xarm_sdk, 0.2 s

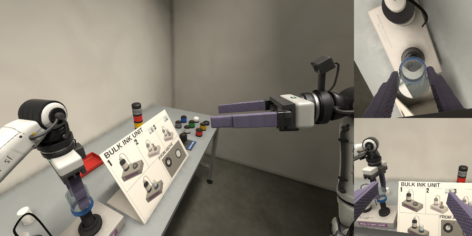R 348 -362 429, 82 52 -23, 49 -85 -18, 128. L 543 -24 199, 0 0 -100, 98 21 0, 52. Base. Camera 141 -58 593, 70 -56 -44, -63 -78 0
right.set_servo_cartesian([347.5, -362.2, 429.4, -142.7, -73.0, -6.2])
right.set_gripper_position(850)
left.set_servo_cartesian([543.2, -24.3, 198.6, 179.9, 0.0, 102.0])
left.set_gripper_position(345)
base.move(0.0, 0.0, 0.0)

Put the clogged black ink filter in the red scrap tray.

right.set_servo_cartesian([347.6, -362.0, 429.2, -142.8, -73.0, -6.1])
left.set_servo_cartesian([544.1, -23.2, 199.5, 179.9, 0.0, 102.1])
left.set_gripper_position(281)
base.move(-0.2, 0.0, 0.0)
